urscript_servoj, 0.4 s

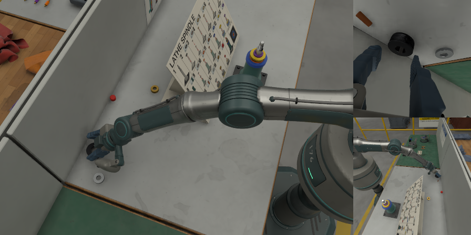R joints 6 89 44 53 14 -66, 898 -51 46, 64 12 -76, -19 98 0, 67. Torso joints 344. Base. Camera 591 341 1116, 0 -46 -89, -100 -2 1
servoj([0.1132, 1.5466, 0.7621, 0.9334, 0.2411, -1.1506])
rq_move(65)
set_torso([0.344])
set_base([0.000, 0.000, 0.0000])

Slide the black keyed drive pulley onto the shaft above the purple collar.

servoj([0.1182, 1.6172, 0.6821, 0.9087, 0.2499, -1.1288])
set_base([0.000, 0.000, -0.0001])
